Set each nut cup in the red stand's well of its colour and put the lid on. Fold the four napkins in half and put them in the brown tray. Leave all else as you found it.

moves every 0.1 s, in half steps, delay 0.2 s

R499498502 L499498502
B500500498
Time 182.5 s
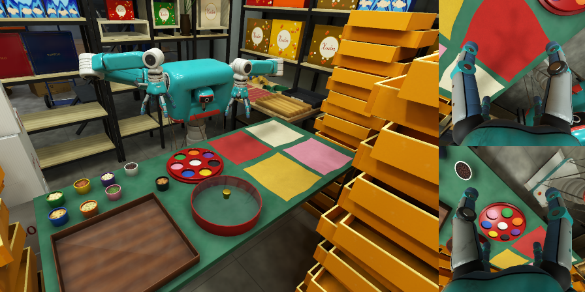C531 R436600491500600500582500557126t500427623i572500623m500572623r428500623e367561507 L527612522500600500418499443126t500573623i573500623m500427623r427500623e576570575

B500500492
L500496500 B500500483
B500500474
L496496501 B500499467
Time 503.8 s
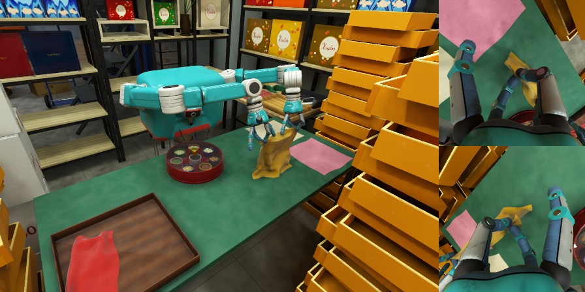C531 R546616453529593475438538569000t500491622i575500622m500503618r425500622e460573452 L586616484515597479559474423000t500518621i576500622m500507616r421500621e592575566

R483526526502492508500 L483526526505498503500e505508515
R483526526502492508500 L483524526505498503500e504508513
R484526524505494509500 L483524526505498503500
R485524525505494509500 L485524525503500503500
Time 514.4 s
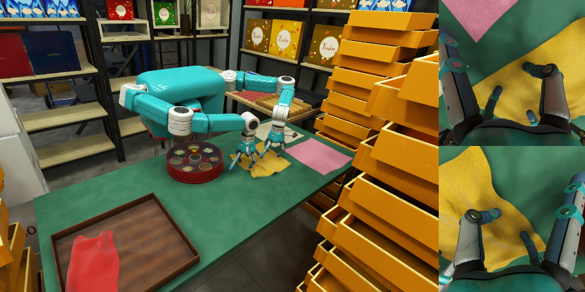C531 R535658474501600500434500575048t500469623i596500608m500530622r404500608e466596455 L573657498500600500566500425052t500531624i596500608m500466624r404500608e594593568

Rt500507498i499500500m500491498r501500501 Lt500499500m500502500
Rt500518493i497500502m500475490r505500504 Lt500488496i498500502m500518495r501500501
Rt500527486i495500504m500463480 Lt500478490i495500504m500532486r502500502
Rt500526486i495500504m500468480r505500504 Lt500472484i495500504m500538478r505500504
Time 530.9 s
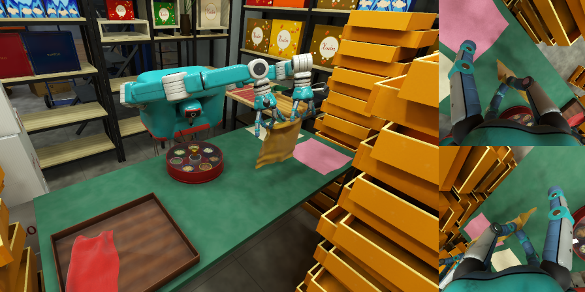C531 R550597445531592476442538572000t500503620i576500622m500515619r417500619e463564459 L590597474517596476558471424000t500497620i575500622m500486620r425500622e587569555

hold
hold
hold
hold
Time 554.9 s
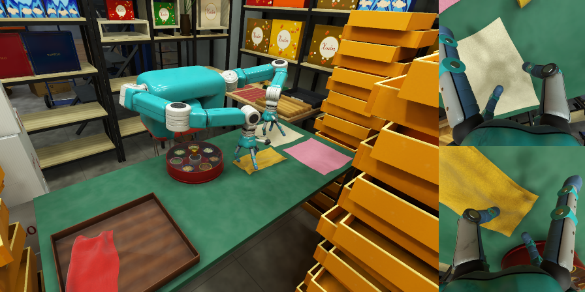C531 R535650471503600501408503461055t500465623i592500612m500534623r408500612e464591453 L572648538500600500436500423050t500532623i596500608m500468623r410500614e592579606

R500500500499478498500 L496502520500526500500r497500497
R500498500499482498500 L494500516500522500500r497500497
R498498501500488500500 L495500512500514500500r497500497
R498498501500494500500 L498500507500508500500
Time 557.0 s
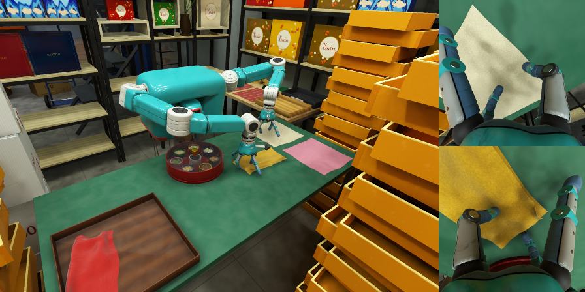C531 R535658471502600501418502442055t500465623i592500612m500534622r408500612e465596454 L570649543500600500418500442050t500532623i596500608m500468623r407500611e590578611

R504504505t500509500m500493501
R506504507t500512500m500489501
R507504508t500512500
R509506510t500506500m500487500
R509508510t500503500m500485499
R509508510t500507497i504500497m500484495r497500497
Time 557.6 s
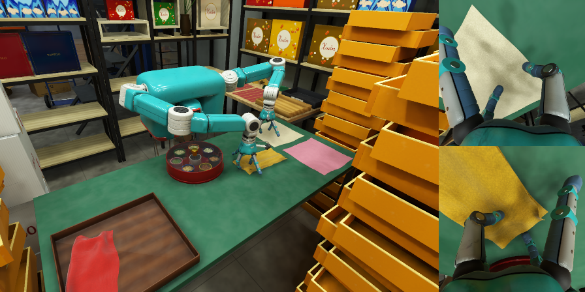C531 R536658471501600501418501442046t500476623i592500612m500536624r408500612e466596455 L570649543500600500418500442050t500532623i596500608m500468623r407500611e590578611

R509508510t500516492i501500499m500469488r499500499
R509508510t500523486i498500501m500457477r501500501
R506502505t500521486i495500504m500466479r503500503
Rt500512493i495500504m500483490r504500503
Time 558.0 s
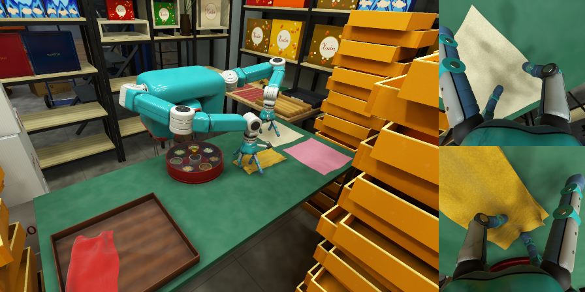C531 R538659472501600501418501442026t500485620i594500611m500525621r408500612e467596457 L570649543500600500418500442050t500532623i596500608m500468623r407500611e590578611

Rt500507498i495500504m500491497r504500503
Rt500504500i494500504m500495500r504500503
Rt500504501i495500503m500497502
Rt500504501m500499502
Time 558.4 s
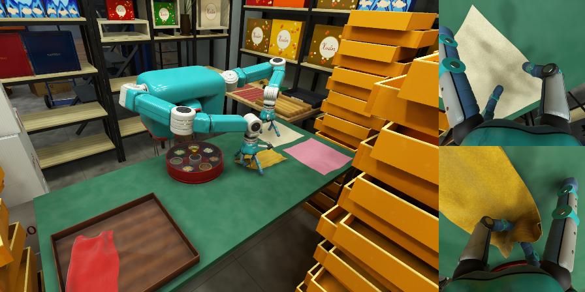C531 R538659473502600502418502442000t500495617i588500615m500508614r412500616e467597457 L570649543500600500418500442050t500532623i596500608m500468623r407500611e590578611

Rt500503501i496500502m500500502
Rt500502501i496500502m500500502
Rt500500501i498500501m500501502r498500499
Rt500500501m500499501r497500498
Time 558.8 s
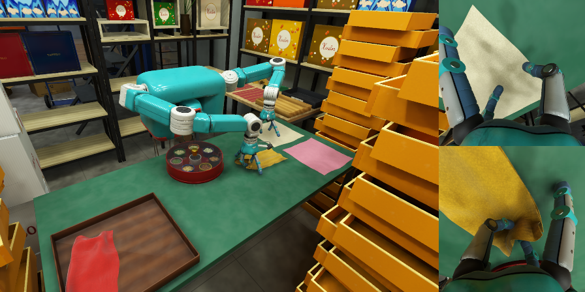C531 R538659473502600502418503442000t500496620i583500619m500510619r415500618e467597457 L570649543500600500418500442050t500532623i596500608m500468623r407500611e590578611

Rt500507496i503500498m500488494r496500497
Rt500515489i502500499m500476484r497500498
Rt500520483i499500500m500470475r499500499
Ri496500502r501500501
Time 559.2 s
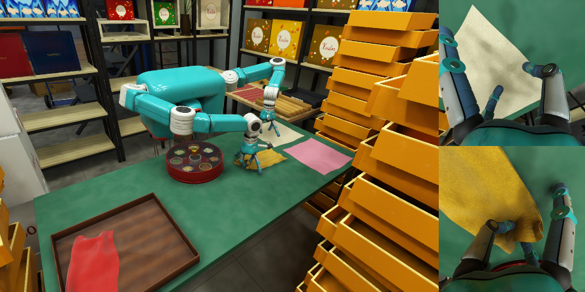C531 R538659473502600502418503442000t500498620i581500619m500511621r413500616e467597457 L570649543500600500418500442050t500532623i596500608m500468623r407500611e590578611

Ri495500502r502500501
R499498502i496500502r503500502
Rr503500502
Ri498500501r504500502
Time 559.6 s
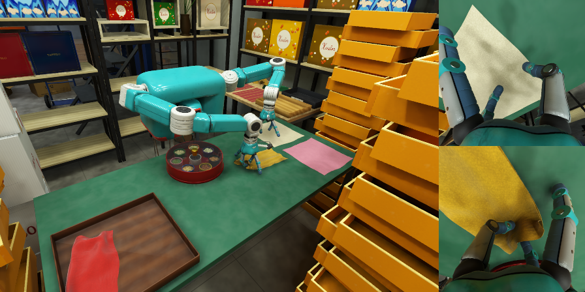C531 R538659473502600502418503442000t500498620i579500620m500511620r414500617e467597457 L570649543500600500418500442050t500532623i596500608m500468623r407500611e590578611

R498496501r502500501
Rr502500501
R500496500r503500502
hold
Rr502500501
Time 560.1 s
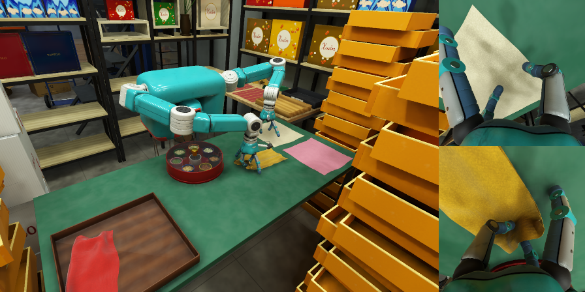C531 R538659473502600502418503442000t500498620i576500621m500510620r418500619e467596457 L570649543500600500418500442050t500532623i596500608m500468623r407500611e590578611

Rr500500499
Rr499500499
R498490499r501500501
R496482495498500501500r504500502
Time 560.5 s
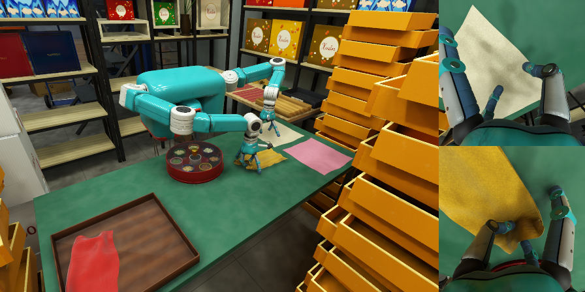C531 R538659473502600502418503442000t500498620i576500621m500510620r421500621e467596457 L570649543500600500418500442050t500532623i596500608m500468623r407500611e590578611

R494472487497500503500r503500501
R491464478r500500499
R488462468499494502500r501500500
R483468459499488502500
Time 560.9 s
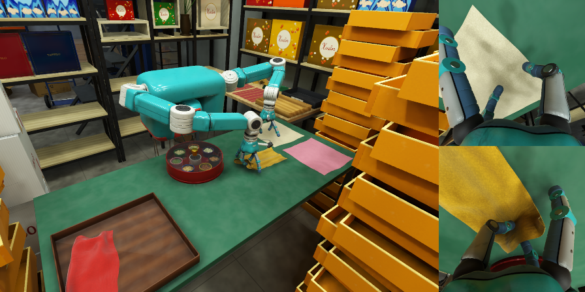C531 R538656471501600501418501442000t500498620i576500621m500510620r423500622e467594457 L570649543500600500418500442050t500532623i596500608m500468623r407500611e590578611

R482474453500484500500r502500501
R481476451500484500500
R479478452500484500500
R479480452500484500500
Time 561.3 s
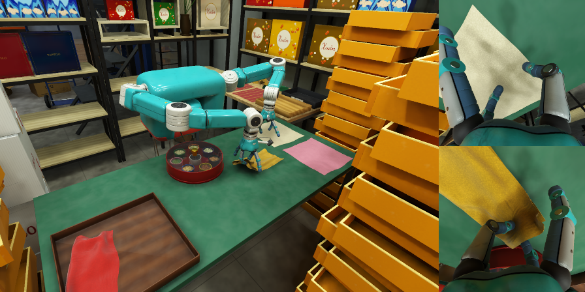C531 R535649463500600500423500436000t500498620i576500621m500510620r424500621e463591452 L570649543500600500418500442050t500532623i596500608m500468623r407500611e590578611

R479482450500488500500
R477484451500492500500
R475486451
R473488452
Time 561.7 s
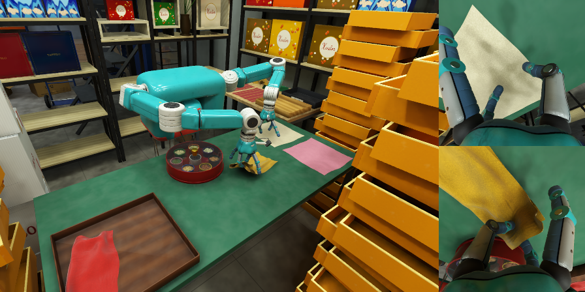C531 R530645452500600500430500428000t500498620i576500621m500510620r424500622e458589447 L570649543500600500418500442050t500532623i596500608m500468623r407500611e590578611

R472488454
R472488454
R470490455
R470490455
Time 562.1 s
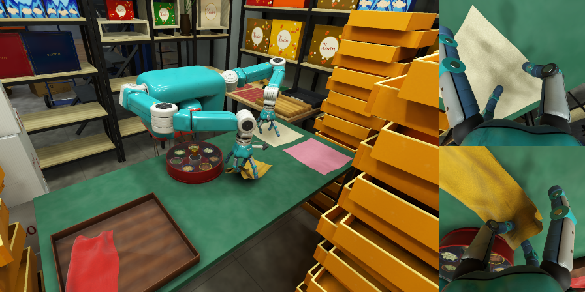C531 R525643441500600500432500427000t500498620i576500621m500510620r424500622e453588442 L570649543500600500418500442050t500532623i596500608m500468623r407500611e590578611

R467490453
R464492457
R463492459
R461492462500504500500
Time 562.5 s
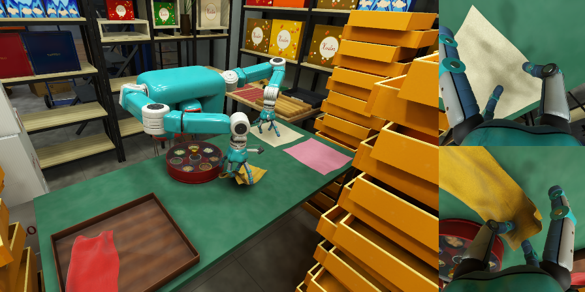C531 R518641431500600500432500427000t500498620i576500621m500510620r424500622e446587438 L570649543500600500418500442050t500532623i596500608m500468623r407500611e590578611

R459490462500506500500
R457492463500508500500
R456492465500508500500
R454494466500508500500
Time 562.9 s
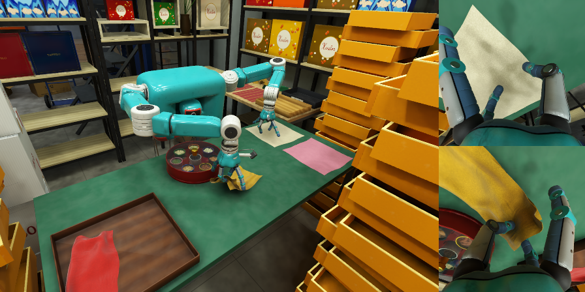C531 R510640422500600500430500429000t500498620i576500621m500510620r424500622e438586434 L570649543500600500418500442050t500532623i596500608m500468623r407500611e590578611

R455492468500508500500
R455492468500508500500
R453492470500508500500
R453494468500510500500
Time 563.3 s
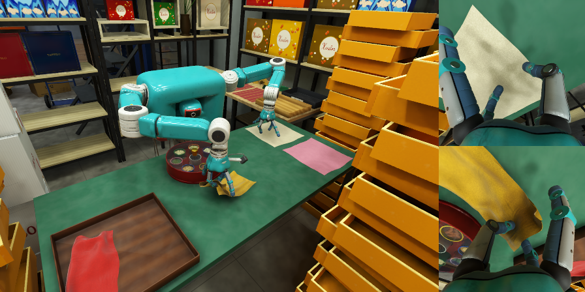C531 R500639414500600500426500433000t500498620i576500621m500510620r424500622e430586430 L570649543500600500418500442050t500532623i596500608m500468623r407500611e590578611

R458494473500508500500
R466494477501506502500
R475494485
R482496489500504500500
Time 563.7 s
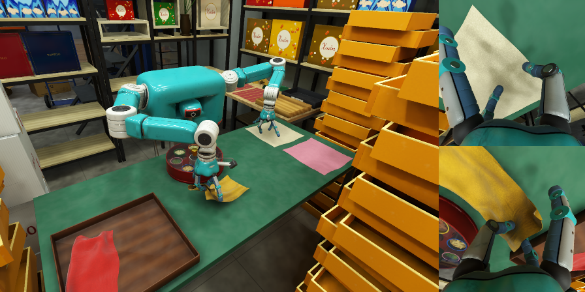C531 R491639407501600500422500438000t500498620i576500621m500510620r424500622e421585428 L570649543500600500418500442050t500532623i596500608m500468623r407500611e590578611

R490496495
hold
hold
hold
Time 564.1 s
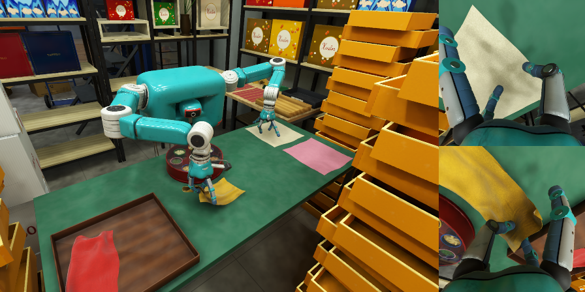C531 R487638405500600500420500440000t500498620i576500621m500510620r424500622e418585427 L570649543500600500418500442050t500532623i596500608m500468623r407500611e590578611

hold
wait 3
R491498498
R482498495500502500500
R470496490500504500500
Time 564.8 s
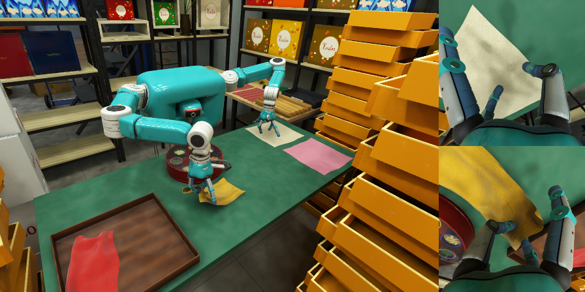C531 R487638405500600500420500440000t500498620i576500621m500510620r424500622e418585427 L570649543500600500418500442050t500532623i596500608m500468623r407500611e590578611

R462496486500506500500
R457496484500506500500
R455496482500506500500
R453496483500506500500
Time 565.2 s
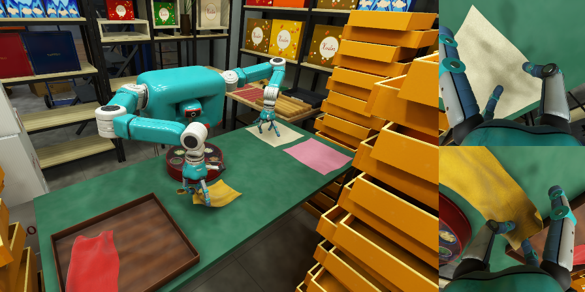C531 R481638402500600500419500442000t500498620i576500621m500510620r424500622e413585427 L570649543500600500418500442050t500532623i596500608m500468623r407500611e590578611

R453496483500506500500
R455496482500506500500
R455496482500506500500
R455498482500506500500
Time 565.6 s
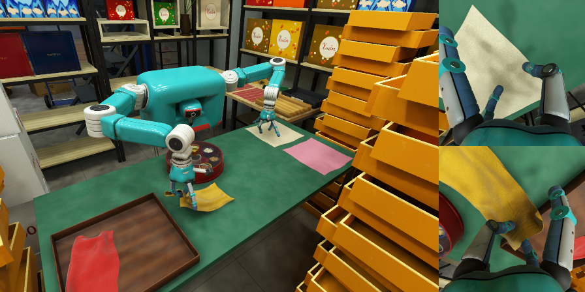C531 R471638398500600500416500446000t500498620i576500621m500510620r424500622e405584426 L570649543500600500418500442050t500532623i596500608m500468623r407500611e590578611

R454498480500506500500
R454500480500506500500
R455500482
R455500482
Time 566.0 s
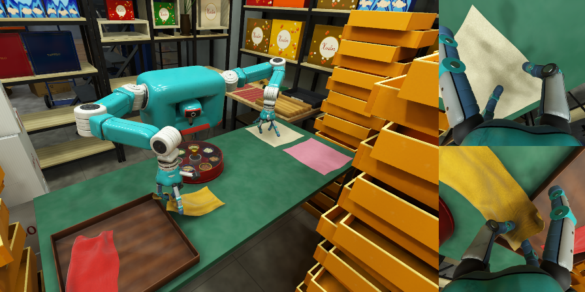C531 R462638394500600500414500450000t500498620i576500621m500510620r424500622e397584427 L570649543500600500418500442050t500532623i596500608m500468623r407500611e590578611

R456500480
R456502480500498500500
R456504480
R456504480
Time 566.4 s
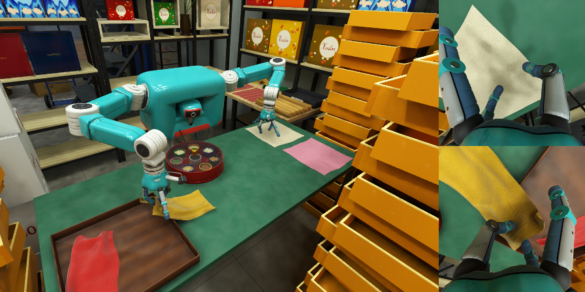C531 R452638390500600500413500451000t500498620i576500621m500510620r424500622e390584428 L570649543500600500418500442050t500532623i596500608m500468623r407500611e590578611

R456502478
R456504480498498501500
R456504480
R456504478500498500500
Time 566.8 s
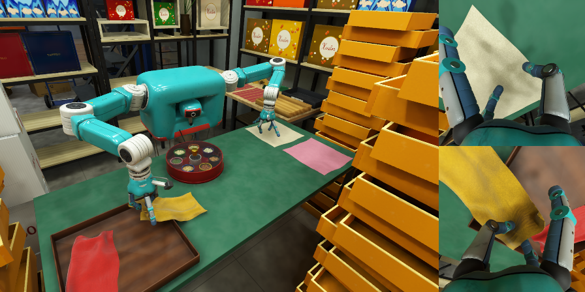C531 R443640385500600500413500450000t500498620i576500621m500510620r424500622e385584429 L570649543500600500418500442050t500532623i596500608m500468623r407500611e590578611

R458504477
R458508477500498500500
R460508477500496500500
R460508477500496500500
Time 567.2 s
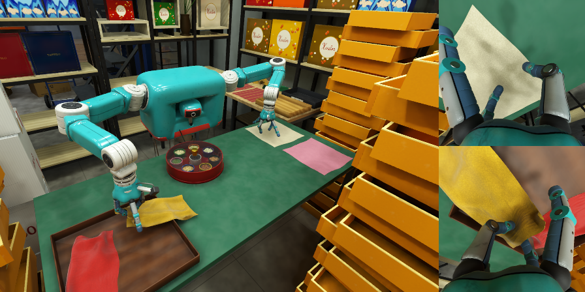C531 R433641380500600500414500449000t500498620i576500621m500510620r424500622e381585430 L570649543500600500418500442050t500532623i596500608m500468623r407500611e590578611

R459508475498496501500
R459510475498494501500
R461512474500494500500
R463514474500496500500
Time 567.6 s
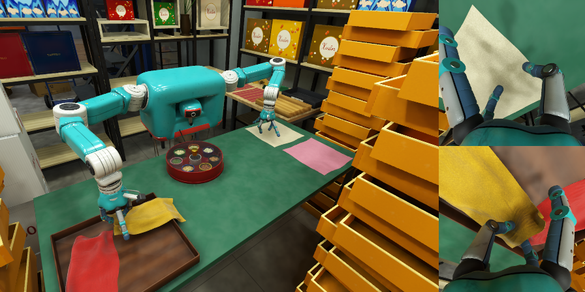C531 R424644375500600500416500446000t500498620i576500621m500510620r424500622e378586431 L570649543500600500418500442050t500532623i596500608m500468623r407500611e590578611

R463514474500496500500
R463512474
R465512473498498499500
R470512478
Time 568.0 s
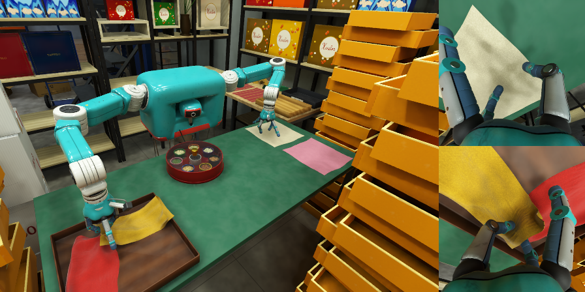C531 R416647369500600500418500443000t500498620i576500621m500510620r424500622e378588430 L570649543500600500418500442050t500532623i596500608m500468623r407500611e590578611

R476510482
R483506486
R489504491
R493500498
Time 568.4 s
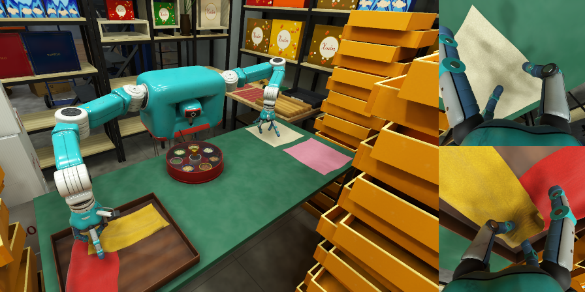C531 R410650364500600500418500443000t500498620i576500621m500510620r424500622e379590430 L570649543500600500418500442050t500532623i596500608m500468623r407500611e590578611

hold
hold
hold
R495502497
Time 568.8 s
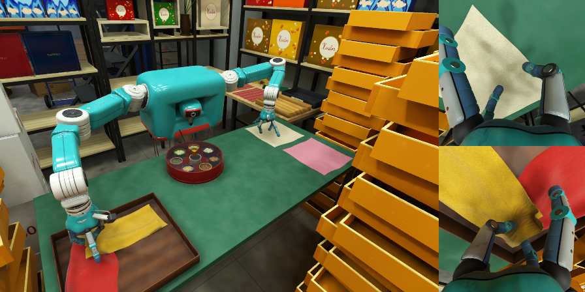C531 R408651363500600500418500443000t500498620i576500621m500510620r424500622e380591430 L570649543500600500418500442050t500532623i596500608m500468623r407500611e590578611

R492506494
R491508492
R494506495
hold
R498498501
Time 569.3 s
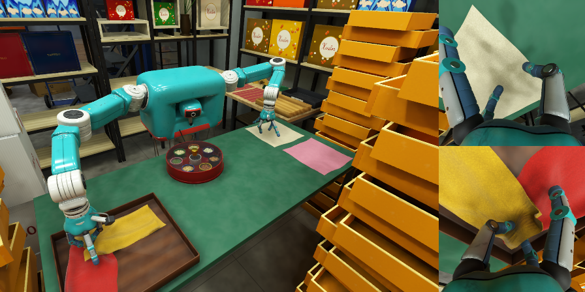C531 R407653362500600500418500443000t500498620i576500621m500510620r424500622e381592429 L570649543500600500418500442050t500532623i596500608m500468623r407500611e590578611

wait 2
Rt500503498m500487493
Rt500495503m500509501
Rm500514505
Rm500515505
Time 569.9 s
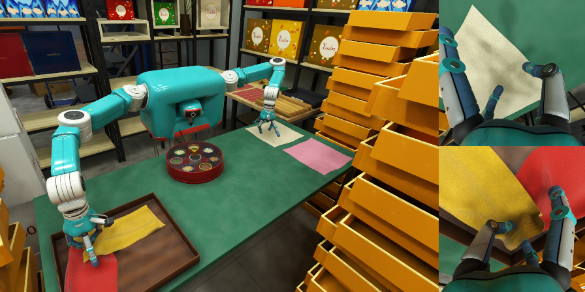C531 R406653362500600500418500443000t500498620i576500621m500510620r424500622e381592429 L570649543500600500418500442050t500532623i596500608m500468623r407500611e590578611

Rm500516504
Rm500516503
Rm500516502
Rm500517501
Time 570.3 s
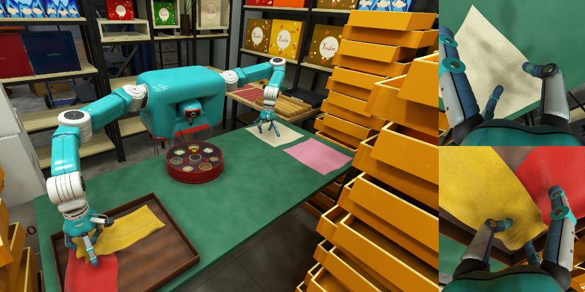C531 R406653362500600500418500443017t500494623i576500621m500525625r424500622e381592429 L570649543500600500418500442050t500532623i596500608m500468623r407500611e590578611

Rm500515500
Rm500514499
Rm500513498
Rm500512497
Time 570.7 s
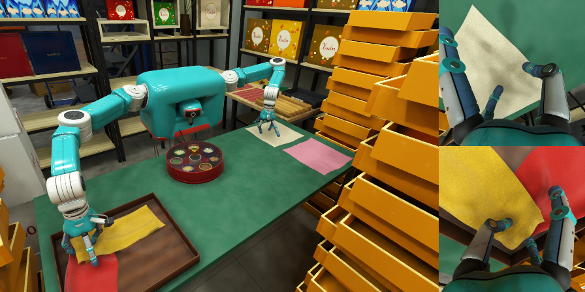C531 R406653362500600500418500443037t500493623i576500621m500544627r424500622e381592429 L570649543500600500418500442050t500532623i596500608m500468623r407500611e590578611

Rm500511497
hold
hold
hold
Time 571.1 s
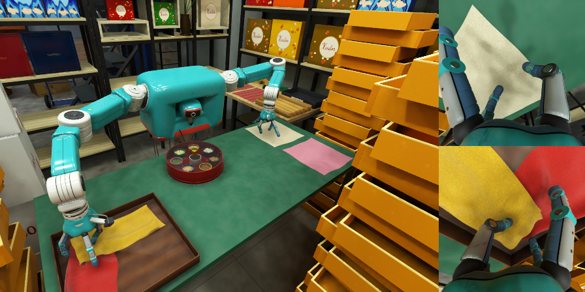C531 R406653362500600500418500443051t500493623i576500621m500559624r424500622e381592429 L570649543500600500418500442050t500532623i596500608m500468623r407500611e590578611

R500486500
R501474502
R501456502
R504446505
